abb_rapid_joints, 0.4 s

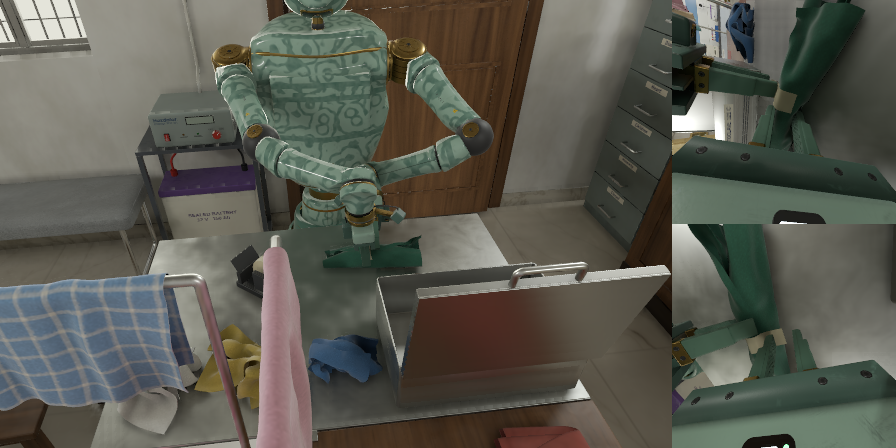R joints 79 -13 -76 44 102 -105 -2, 532 95 46, -7 9 -99, 100 0 -7, 25. L joints 78 31 -120 121 27 -111 62, 482 123 31, 89 1 -46, -46 1 -89, 25. Torso joints 291. Base. Camera 1381 25 769, -81 0 -59, 3 100 -3
T_ROB_R: MoveAbsJ [79.1,-12.8,-75.6,44.5,102.3,-104.7,-2.2], vmax, fine, tool0;
T_ROB_R: g_MoveTo 24.6;
T_ROB_L: MoveAbsJ [78.2,30.6,-120.1,120.9,27.4,-111.1,61.5], vmax, fine, tool0;
T_ROB_L: g_MoveTo 25.0;
Set_torso [290.5];
Set_base [0.0,0.0,0.0];

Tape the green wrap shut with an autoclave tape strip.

T_ROB_R: MoveAbsJ [79.1,-13.2,-75.4,43.5,101.9,-104.4,-2.9], vmax, fine, tool0;
T_ROB_R: g_MoveTo 24.5;
T_ROB_L: MoveAbsJ [78.3,30.6,-120.1,120.9,27.5,-111.0,61.4], vmax, fine, tool0;
T_ROB_L: g_MoveTo 21.3;
